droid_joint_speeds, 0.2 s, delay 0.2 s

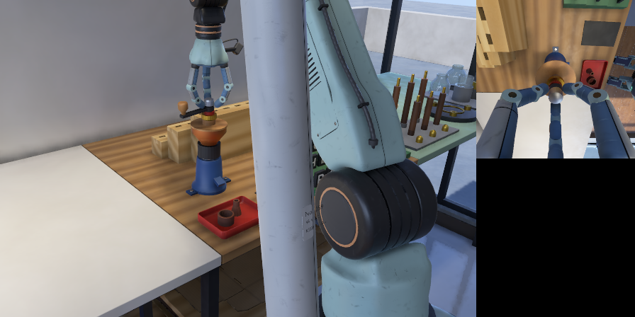R joints 14 21 76 2 73 -166, 515 -131 238, -1 0 -100, -88 48 0, 27, tips 0 -21 147, 19 11 147, -19 11 147. Torso joints 190. Base. Camera -306 468 552, 69 -59 -42, -64 -77 3

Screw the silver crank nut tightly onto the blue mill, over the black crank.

[0.00, 0.01, -0.01, 0.01, 0.01, 1.43, 0.97, 0.000, 0.011, 0.000, -0.009, -0.005, 0.001, 0.008, -0.006, 0.001, 0.000, 0.000, 0.000, 0.00]
